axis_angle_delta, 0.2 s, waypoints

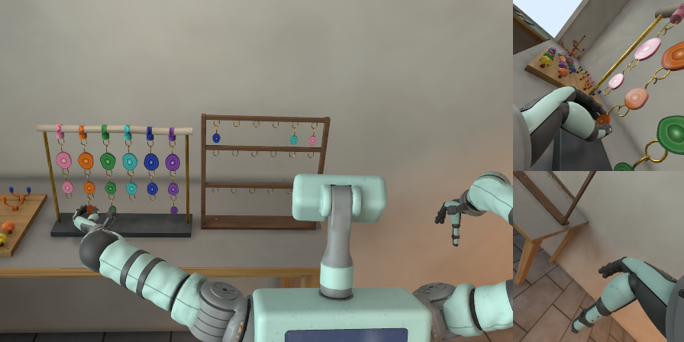R 386 -357 1024, 0 0 -100, 100 0 0, 81, tips 13 -10 103, 18 89 104, 3 90 105. L 703 622 883, 100 -1 0, -1 -100 0, 16, tips 13 -24 104, 18 -52 106, 3 -54 105. Base. Camera -585 249 1707, 88 -9 -47, -8 -100 6

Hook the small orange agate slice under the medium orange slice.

right position: 0.0 0.0 0.0; rotation: 0.99 0.13 -0.01 0.1
left position: 1.0 0.0 0.0; gripper: 0.2; thumb: 0.1 -1.4 -0.4; index: -0.1 1.0 -0.3; middle: 0.0 0.4 -0.1
